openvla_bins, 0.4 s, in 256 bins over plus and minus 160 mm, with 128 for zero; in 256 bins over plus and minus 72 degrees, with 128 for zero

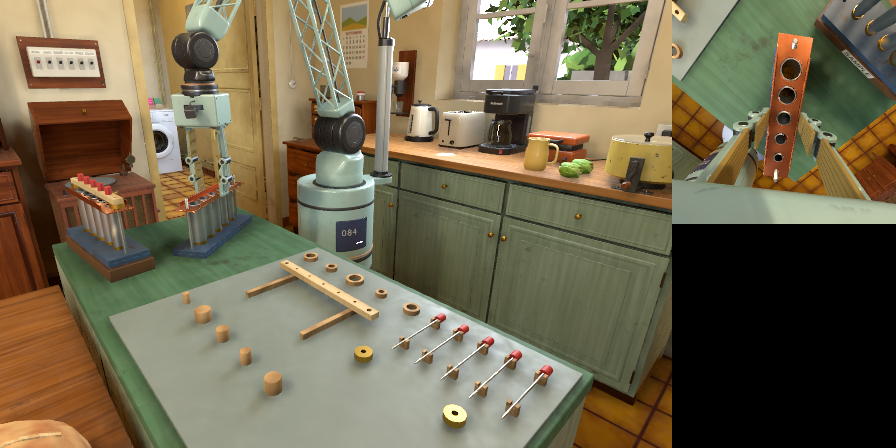R -339 -104 1091, 1 93 36, -98 -7 19, 57. Base. Camera 426, 0 -94 -34

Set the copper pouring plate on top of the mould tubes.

128 128 128 128 128 128 114 128 128 128
